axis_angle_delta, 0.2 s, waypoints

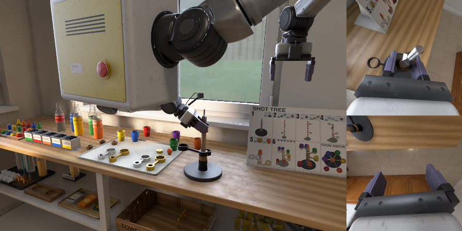R 398 -364 1238, 0 0 -100, 34 -94 0, 94. L 412 -52 1012, 36 -73 -58, -90 -44 0, 35. Base. Camera -432 -508 1294, 78 58 -23, 59 -81 0

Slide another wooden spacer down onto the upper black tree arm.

right position: 0.0 0.0 0.0
left position: 0.0 0.0 -3.4; rotation: -0.87 -0.38 0.31 0.6; gripper: 3.3
base: 0.0 0.0 0.0
